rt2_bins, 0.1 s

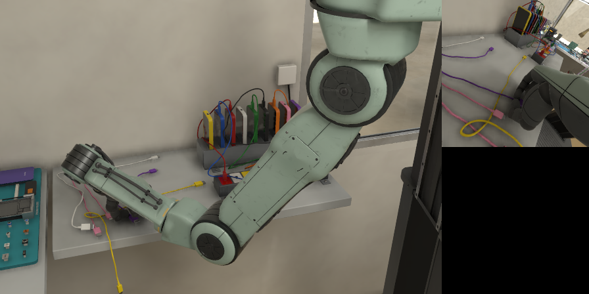R 496 -391 849, 13 -15 -98, -84 -54 -2, 0, tips 23 44 127, 25 68 130, 8 52 83, -14 50 75. Camera 285 672 1612, -2 -88 -47, -100 2 -1

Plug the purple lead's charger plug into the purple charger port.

0 128 128 130 128 128 128 242 128 128 128 128 128 128 128 129 129 128 127 129
